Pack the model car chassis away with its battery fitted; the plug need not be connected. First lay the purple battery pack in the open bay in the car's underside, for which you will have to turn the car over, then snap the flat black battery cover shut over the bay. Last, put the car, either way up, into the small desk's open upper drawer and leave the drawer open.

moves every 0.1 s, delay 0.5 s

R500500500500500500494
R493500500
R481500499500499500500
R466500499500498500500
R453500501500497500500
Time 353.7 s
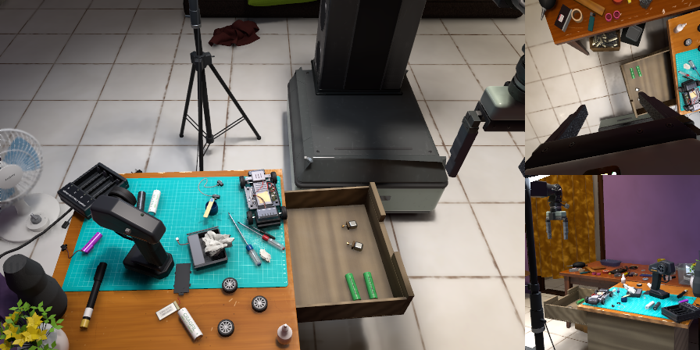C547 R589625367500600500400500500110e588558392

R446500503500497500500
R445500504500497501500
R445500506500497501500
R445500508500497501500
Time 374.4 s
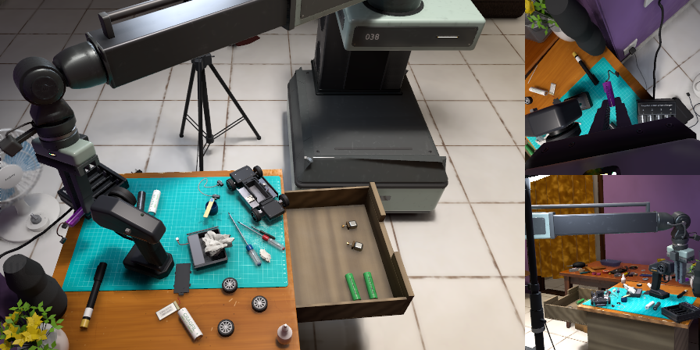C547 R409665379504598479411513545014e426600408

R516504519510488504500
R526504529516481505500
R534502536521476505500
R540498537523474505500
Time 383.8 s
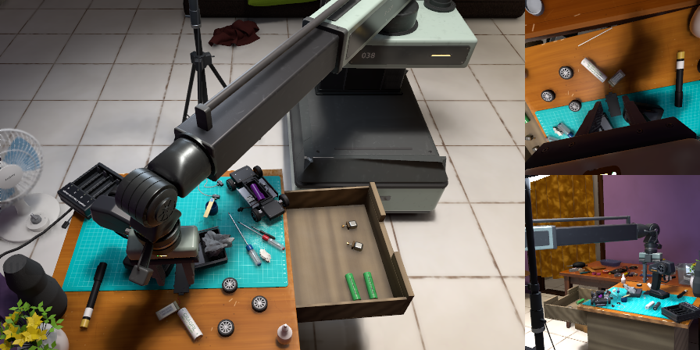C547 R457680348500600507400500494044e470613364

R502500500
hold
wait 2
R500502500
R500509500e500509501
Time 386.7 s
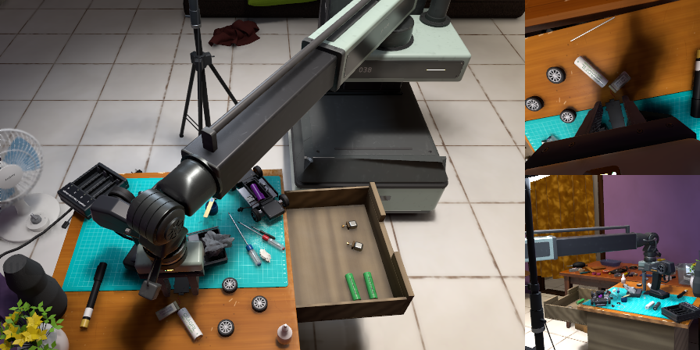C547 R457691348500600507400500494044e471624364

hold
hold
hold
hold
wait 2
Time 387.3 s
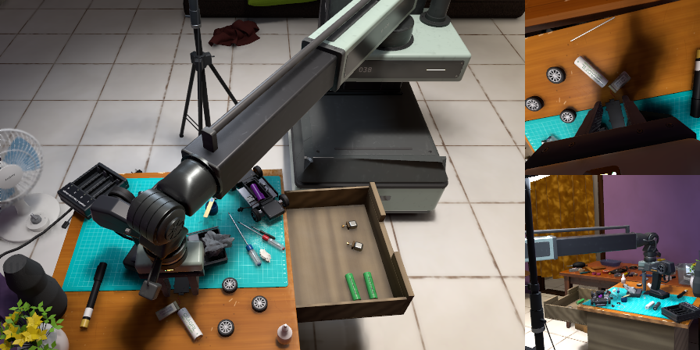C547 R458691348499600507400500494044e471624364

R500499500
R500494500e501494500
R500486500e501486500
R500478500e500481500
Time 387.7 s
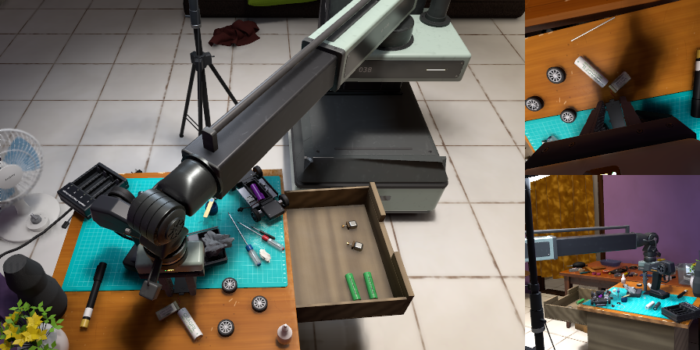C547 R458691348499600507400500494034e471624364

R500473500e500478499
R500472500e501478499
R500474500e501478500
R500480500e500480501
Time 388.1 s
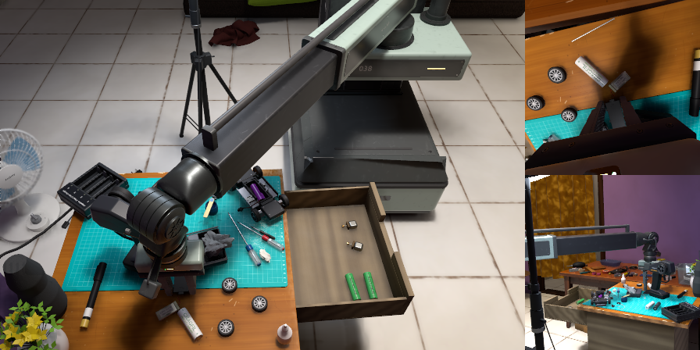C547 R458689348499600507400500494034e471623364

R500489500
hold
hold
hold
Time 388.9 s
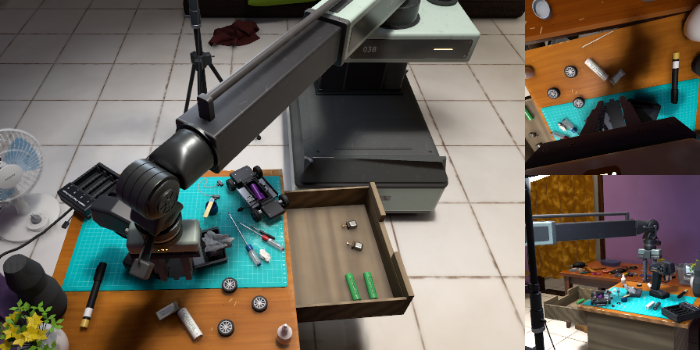C547 R458675348499600507400500494034e471608364

R537500517499532502500
R536500521499535501500
R531500523498535501500
R527500525498535501500
R524500527499536501500
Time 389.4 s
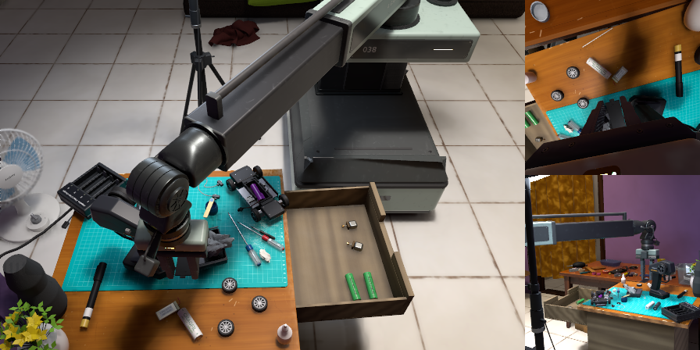C547 R462676349499600507400499506034e476609366

R520500528499536501500
R516500530499535501500
R513500532499535500500
R511500532499536500500
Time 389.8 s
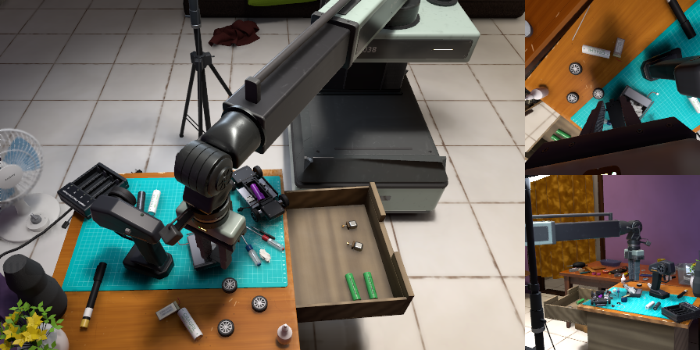C547 R477676358499600505415496553034e490609376

R508500533499536500500
R506500534499535500500
R504500536500535500500
R503500536500536501500
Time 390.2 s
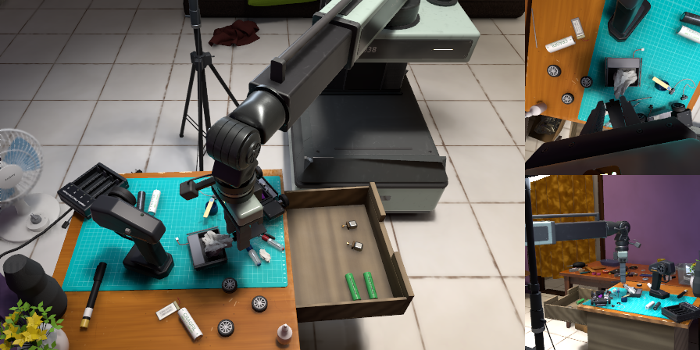C547 R486676370499600503455497589034e499609389

R502500536500536501500
R501500537499535500500
R500500537499534500500
R500500534500532500500
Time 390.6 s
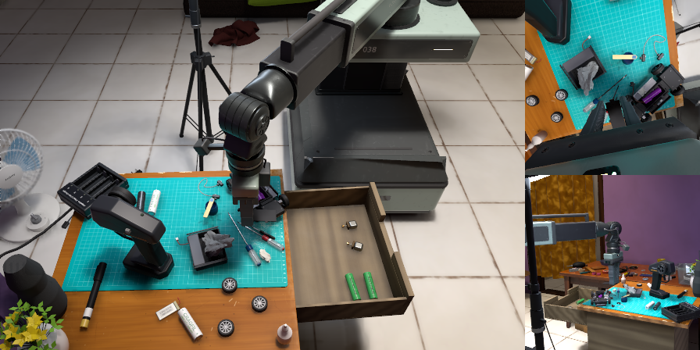C547 R490676385500600501507499600034e503609405

R500500526500524500500
R499500517500516500500
R499500509500508500500
hold
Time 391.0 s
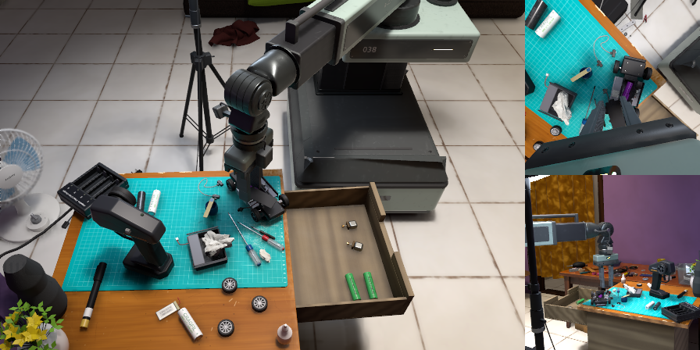C547 R491676400500600500557500582034e505609421

hold
hold
hold
hold
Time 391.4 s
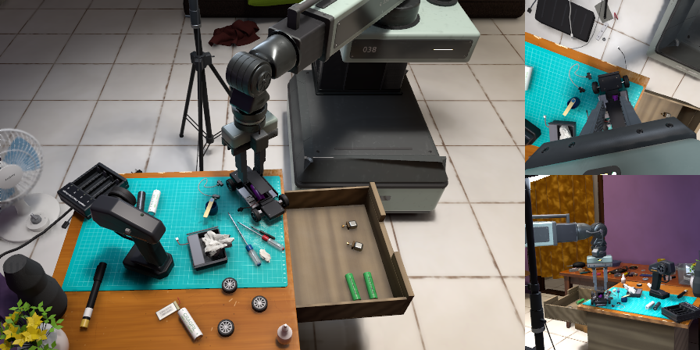C547 R491676412500600499583500556034e506609432

hold
R500502500
R500508500e500508500
R500513500e500513500
R500513500e500513500
R500507500e500508500
hold
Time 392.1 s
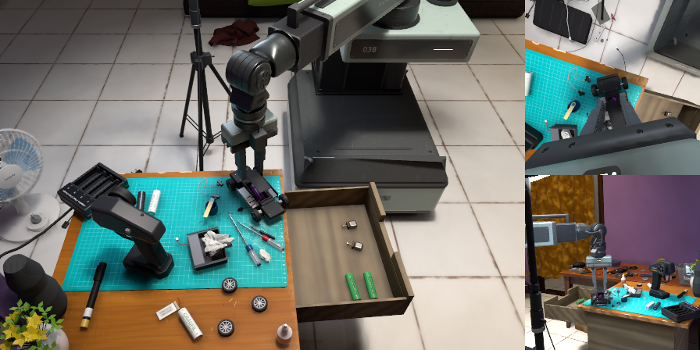C547 R490676413500600500584500554034e506609433

hold
hold
R500501500
hold
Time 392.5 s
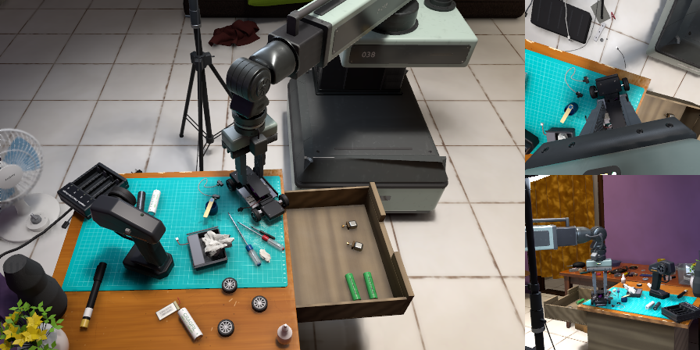C547 R490680413500600500584500554034e506613433

R500502500
R500503500
R500504500
R500504500
R500504500
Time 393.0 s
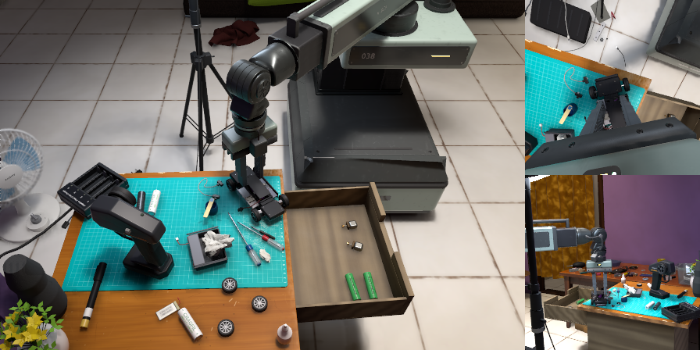C547 R490681413500600500584500554034e506614433

R500504500
R500504500
R500500500
hold
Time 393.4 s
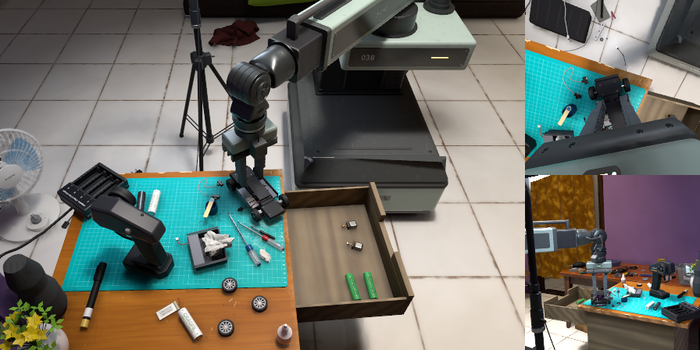C547 R490682413500600500584500554034e506615433

hold
hold
hold
hold
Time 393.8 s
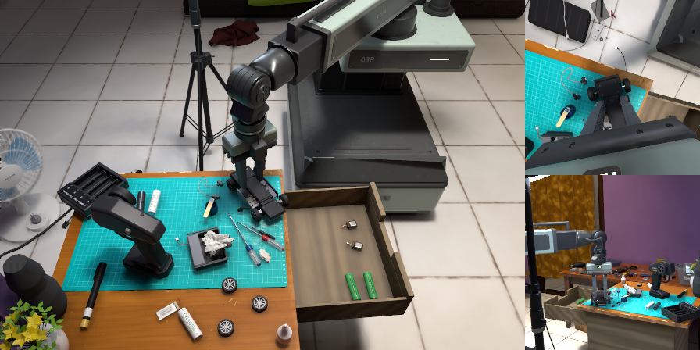C547 R490683413500600500584500554034e506617432

hold
hold
hold
R500500500500500500510
R500500500500500500507
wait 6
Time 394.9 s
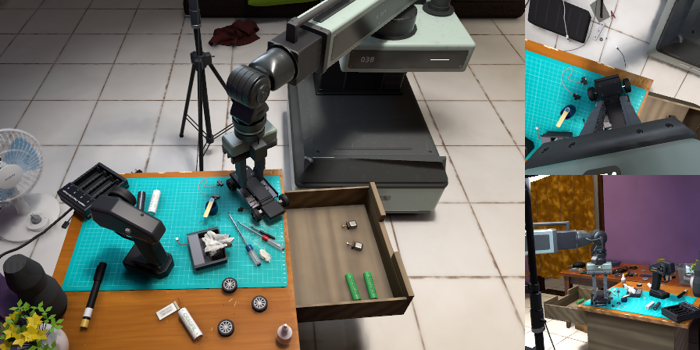C547 R490683413500600500584500554034e506616432

hold
R500499500
R500495500e500496500
R500493500e500493500
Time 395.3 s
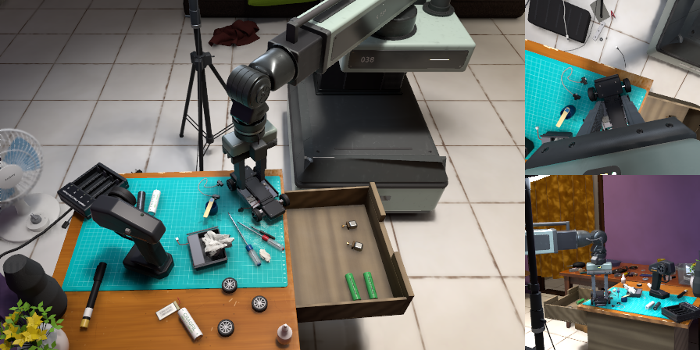C547 R490683413500600500584500554041e506616432

R500494500e500494500
hold
hold
R501500499500500500460
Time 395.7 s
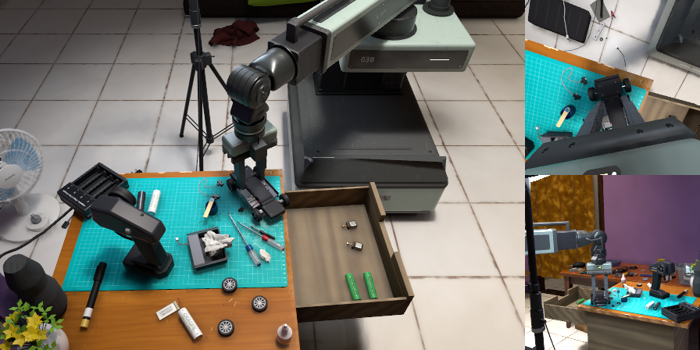C547 R490683413500600500584500554041e506616433

R504500494500499500500
R507500489
R508500488500499500500
R507500491500499500500
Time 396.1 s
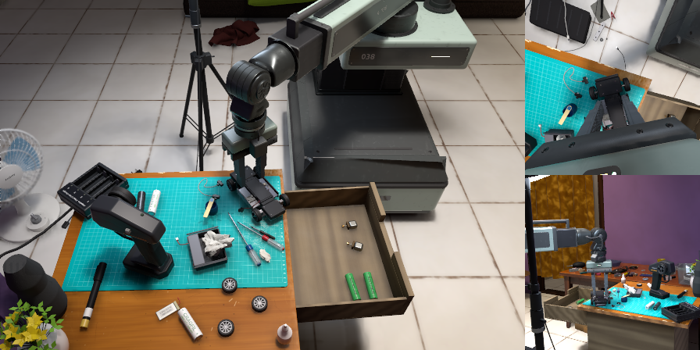C547 R490681413500600500584500554041e506614433

R504500495500499500500
hold
hold
hold
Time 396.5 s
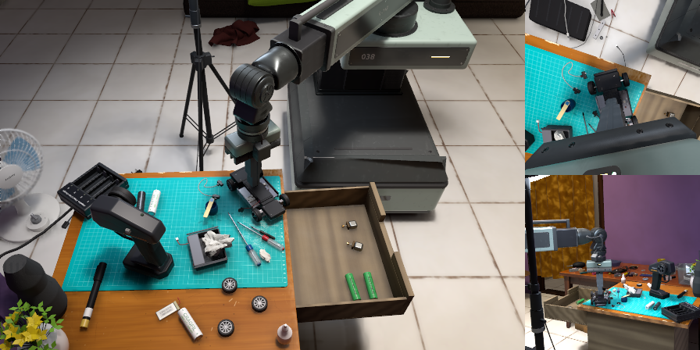C547 R493681410500600500584500555000e507614430

hold
R500501500
R500502500
R500503500
R500503500
R500504500
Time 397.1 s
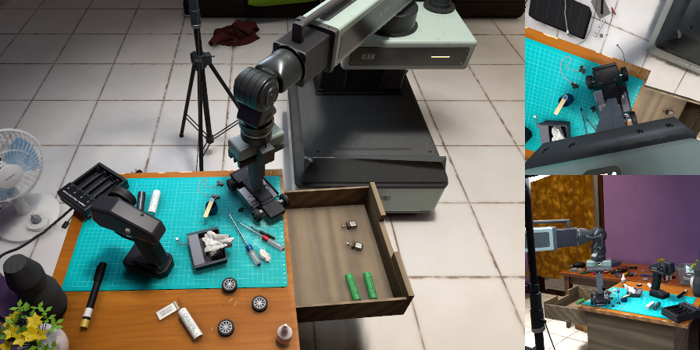C547 R494681408500600500583500556000e509614428

R500504500
R500504500
R500500500
hold
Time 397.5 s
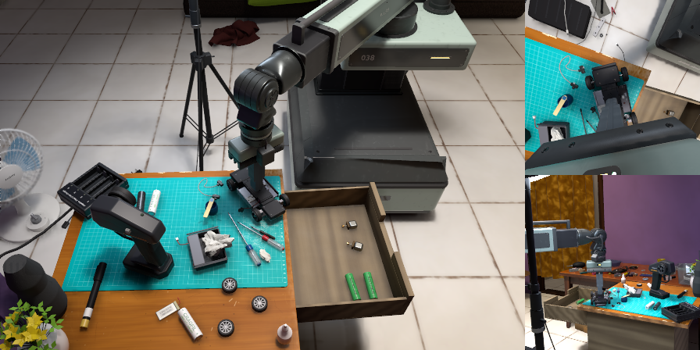C547 R494682408500600500583500556000e509615428

hold
hold
hold
hold
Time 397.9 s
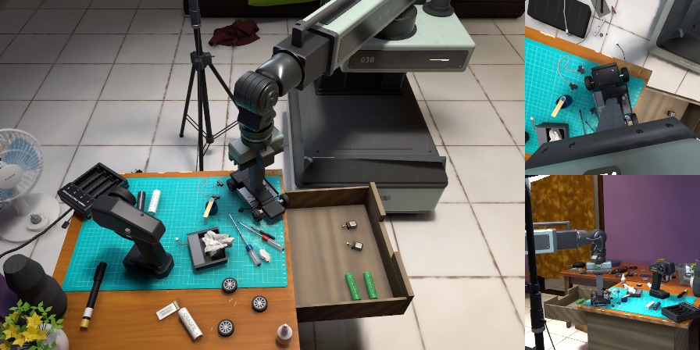C547 R494683408500600500583500556000e509617428

R500498500
R500496500
R500495500
hold
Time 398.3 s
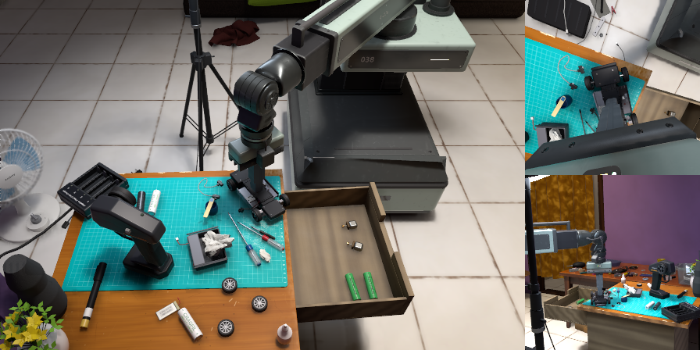C547 R494683408500600500583500556000e509616428

hold
hold
R500500500500500500540
R500500501500500500540
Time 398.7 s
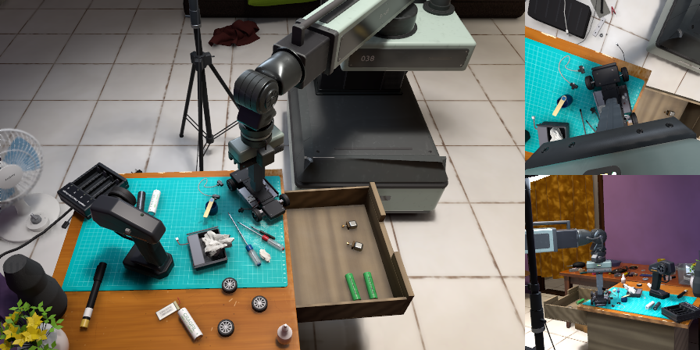C547 R494682408500600500583500556000e509615428

R500500501500500500540
R500500500500500500540
R500500500500500500540
R500500500500500500540
R500500500500500500514
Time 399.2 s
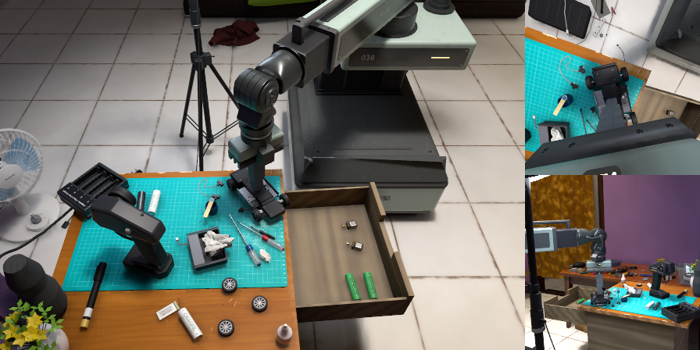C547 R494682408500600500583500556000e509615428

hold
hold
R500502500
R500508500e500508500
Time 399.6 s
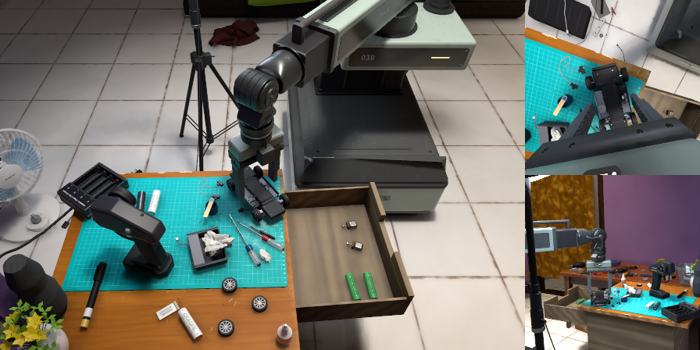C547 R494682408500600500583500556089e509615428

R500515500e500515500
R500517500e500517500
R500512500e500512500
hold
hold
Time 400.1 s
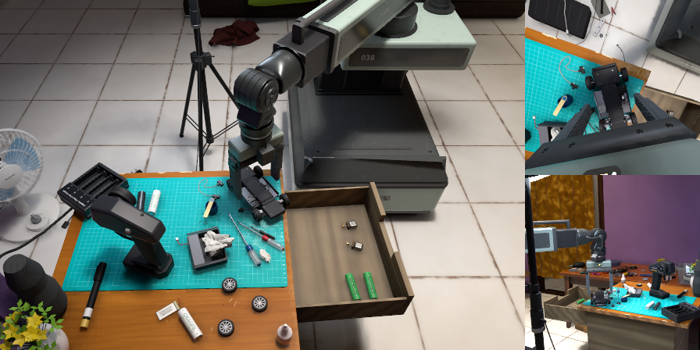C547 R494682408500600500583500556092e509615428

hold
hold
R500500500500500500475
hold
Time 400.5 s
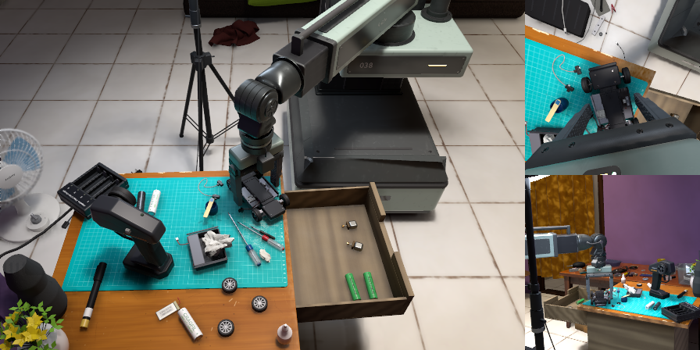C547 R494688408500600500583500556092e509621428

hold
hold
hold
hold
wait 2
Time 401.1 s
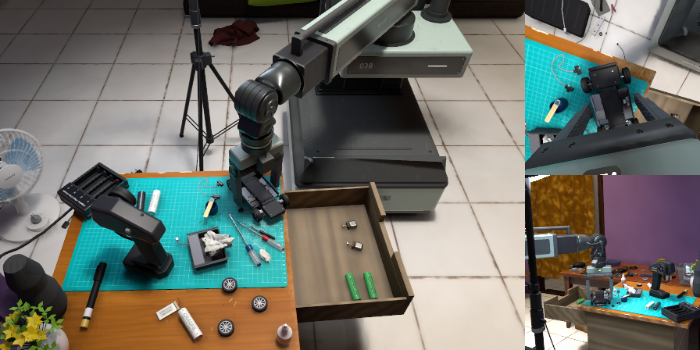C547 R494688408500600500583500556090e509621428

R500498500500500500504
R500492500e500492500
R500483500e500484500
R500477500e500479500
R500475500e500477500
R500480500e500480500
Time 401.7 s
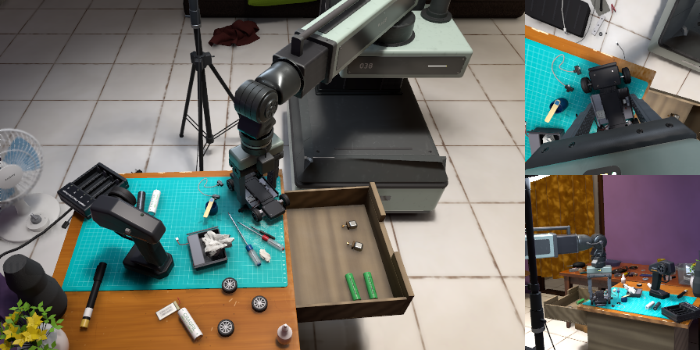C547 R494688408500600500583500556074e509621428

R500488500e500489500
hold
hold
hold
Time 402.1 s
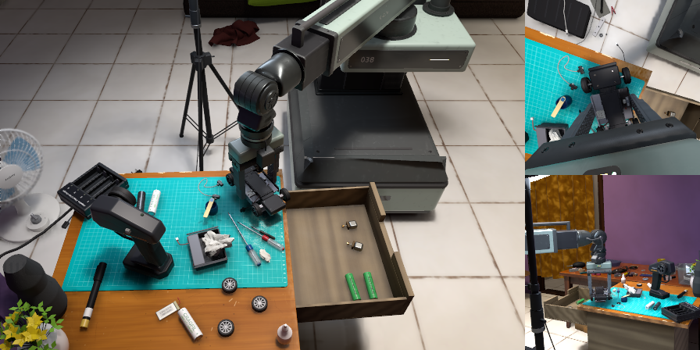C547 R494682408500600500583500556074e509615428

hold
hold
R507500495500503500500
R515500488500507500500
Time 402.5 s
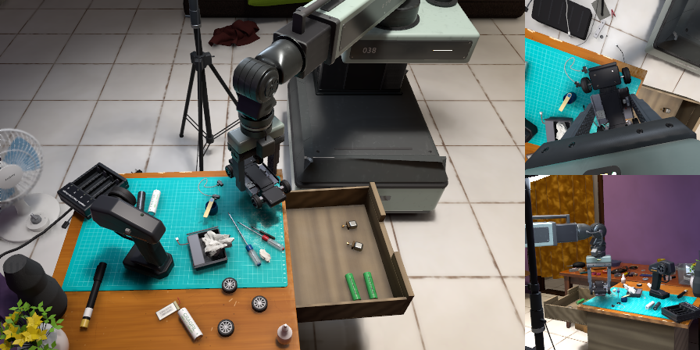C547 R494676408500600500583500556074e509609428

R524500482500511500500
R530500478500514500500
R533500477500516500500
R535500477499516500500
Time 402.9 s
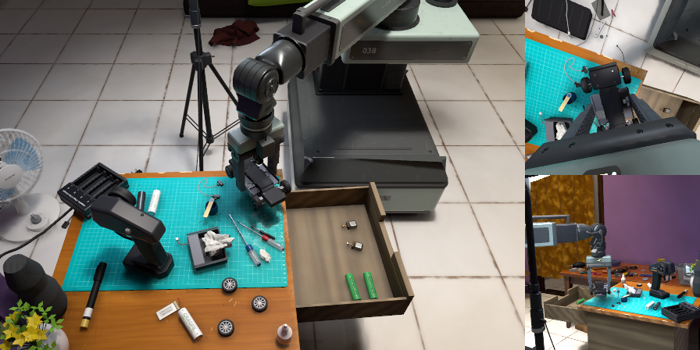C547 R494677408500600500583500556074e509609428

R536500479499516500500
R536500480500515499500
R535500481500515499500
R533500483499514500500
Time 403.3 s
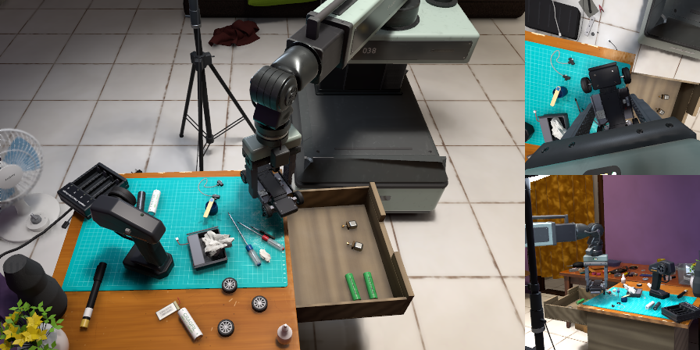C547 R504677401500600500591500542074e517609422

R525500488499511500500
R517500493500507499500
R508500497500503499500
R502500499
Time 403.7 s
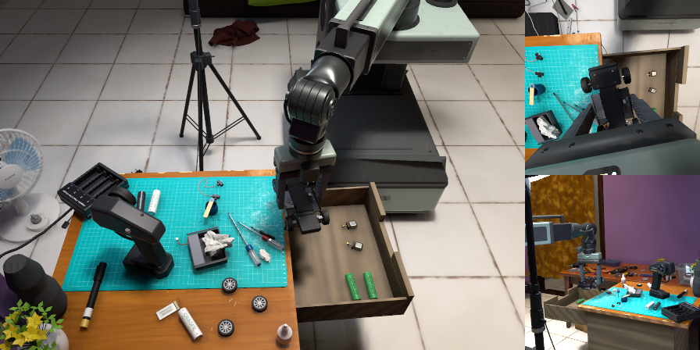C547 R519677392499600500598500519074e530609414

R500500500
hold
hold
hold
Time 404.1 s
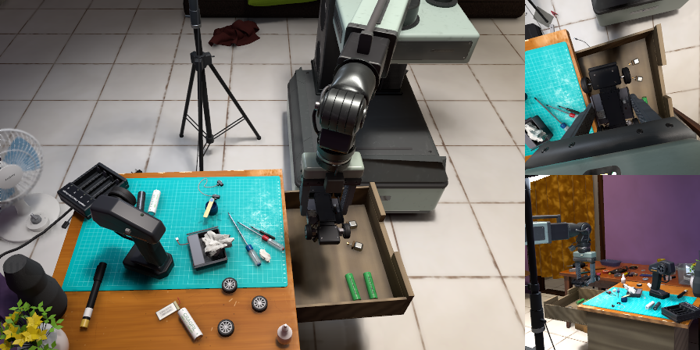C547 R530677386500600500600500502074e539609409

R500501500
R500506500e500507500
R500513500e500513500
R500519500e500519500
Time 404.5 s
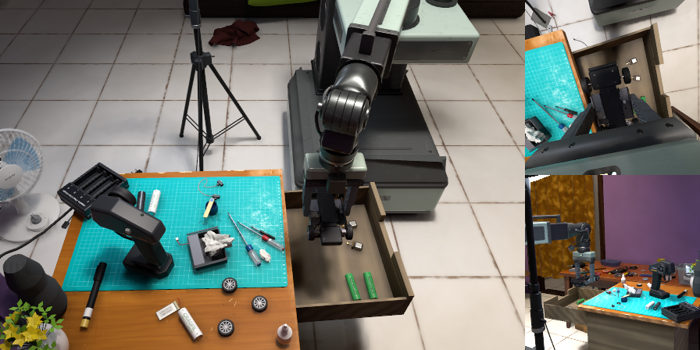C547 R531677386500600500600500502074e539609409

R500525500e500521500
R500528500e500522500
R500528500e500522500
R500528500e500522500
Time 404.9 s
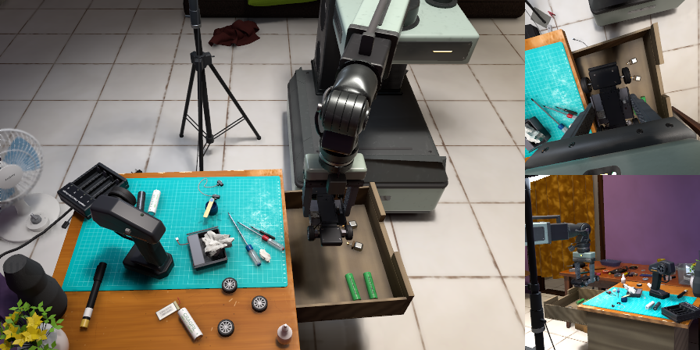C547 R531678386500600500600500502074e539611409

R500527500e500522500
R500528500e500522500
R500528500e500522500
R500528500e500522500
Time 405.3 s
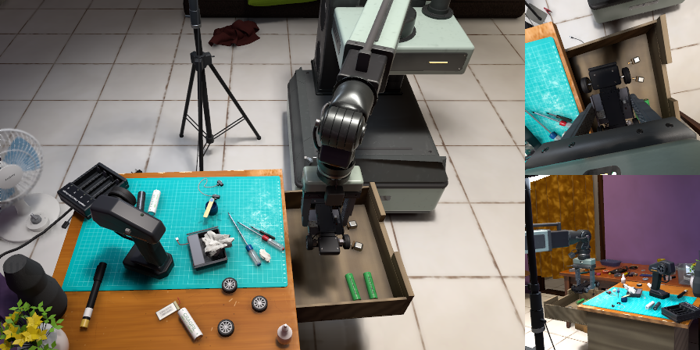C547 R531687386500600500600500502074e539620409

R500528500e500522500
R500528500e500522500
R500526500e500522500
R500522500e500522500
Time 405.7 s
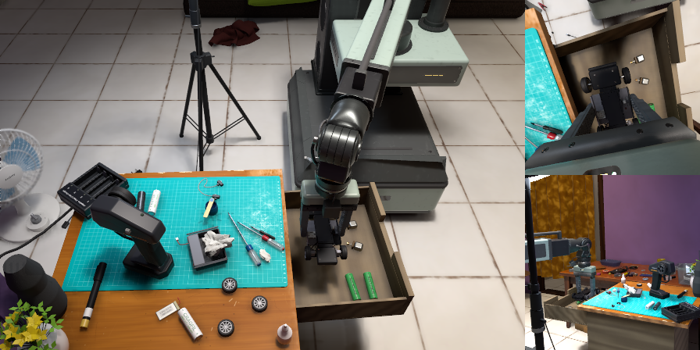C547 R531697386500600500600500502074e539630409

R500516500e500516500
hold
hold
hold
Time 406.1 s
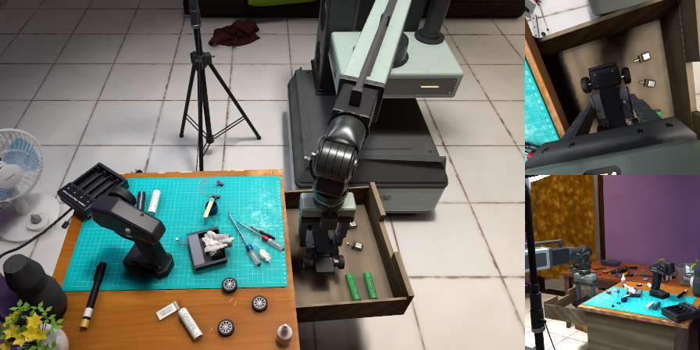C547 R531707386500600500600500502074e539640409

hold
hold
hold
hold
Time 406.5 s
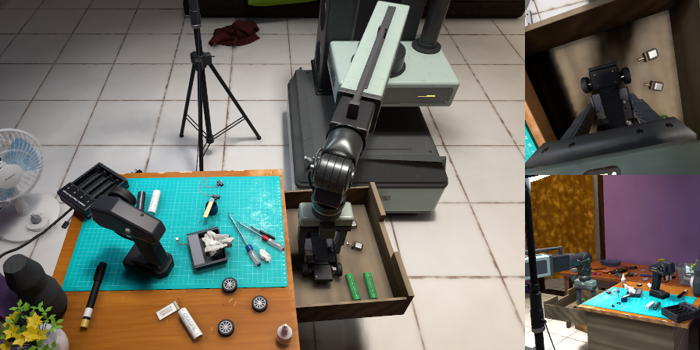C547 R531714386500600500600500502074e539646409

R500501500
R500502500
R500503500
R500504500
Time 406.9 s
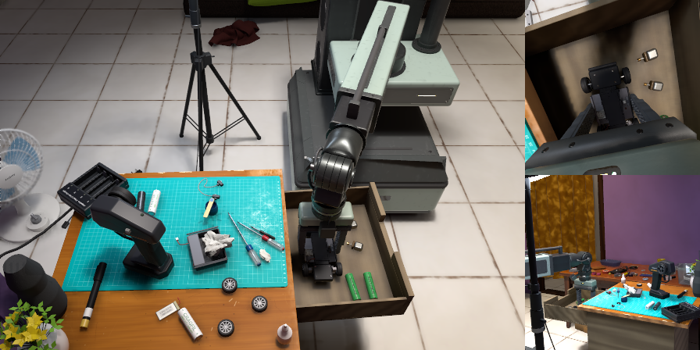C547 R531713386500600500600500502074e539646409

R500504500
R500504500
R500500500e500499500
R500498500
hold
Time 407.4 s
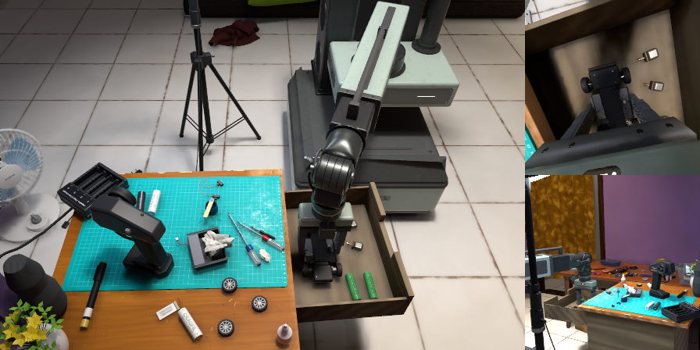C547 R531714386500600500600500502074e539647409

hold
hold
R500500500500500500514
hold
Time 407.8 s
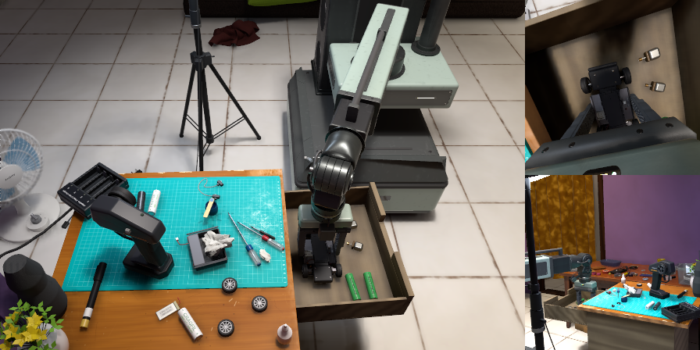C547 R531715386500600500600500502074e539648409

hold
hold
R500500500
hold
hold
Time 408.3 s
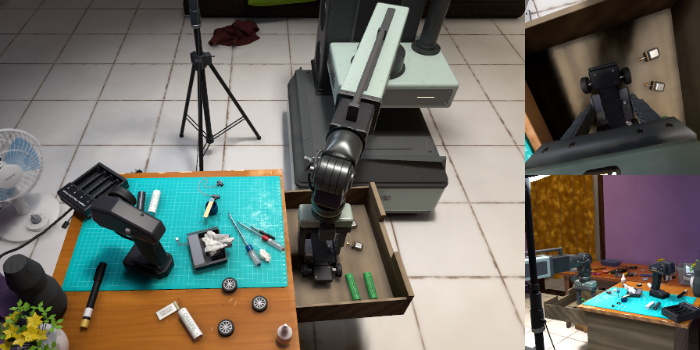C547 R531715386500600500600500502074e539648409

hold
R500499500
R500495500e500495500
R500488500e500488500
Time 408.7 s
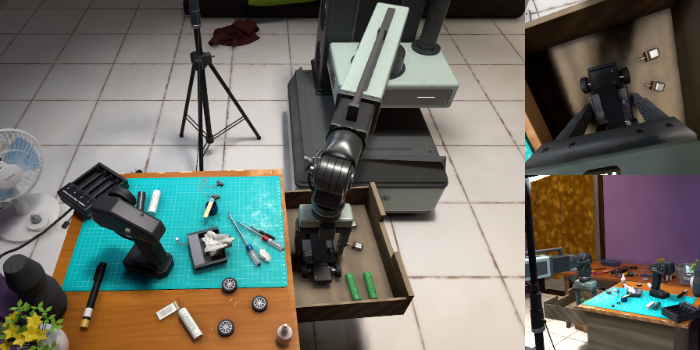C547 R531715386500600500600500502088e539648409

R500481500e500482500
R500475500e500478500
R500470500e500478500
R500471500e500478500
R500470500e500478500
R500472500e500478500
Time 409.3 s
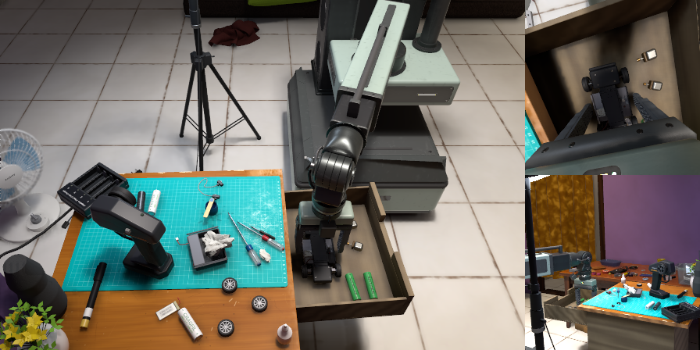C547 R531711386500600500600500502088e539645409

R500472500e500478500
R500472500e500478500
R500472500e500478500
R500472500e500478500
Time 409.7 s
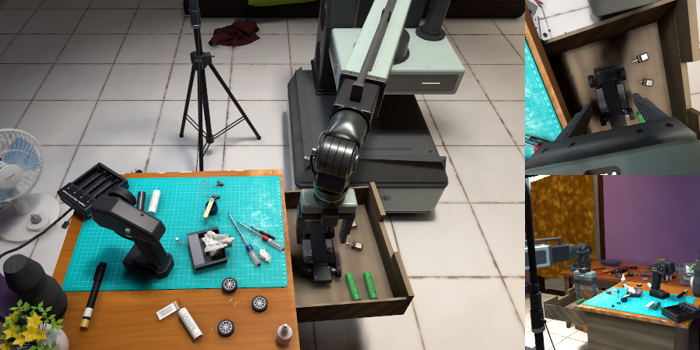C547 R531701386500600500600500502088e539635409

R500473500e500478500
R500477500e500478500
R500484500e500484500
hold
